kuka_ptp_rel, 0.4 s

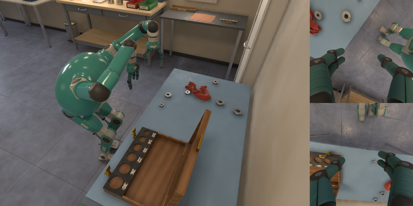R joints 145 70 -67 111 127 -106 -8, 388 -132 253, 0 2 -100, 1 100 2, 79, tips 0 -49 146, 12 47 147, -12 47 147. L joints 144 70 -73 101 -59 108 -87, 449 152 251, 0 0 -100, -92 -40 0, 79, tips 0 49 145, 12 -48 147, -12 -48 147. Torso joints 323. Base. Camera 711 -1020 931, -15 72 -67, 98 21 0

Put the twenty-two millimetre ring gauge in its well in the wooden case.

R: PTP_REL {A1 0.03, A2 0.26, A3 0.10, A4 0.26, A5 0.12, A6 0.02, A7 0.05}
L: PTP_REL {A1 0.15, A2 -0.10, A3 0.03, A4 0.13, A5 0.09, A6 0.02, A7 0.27}
L: GRIP(79.3)
SET_base({forward 97.3, left 50.6, turn_left -4.88})
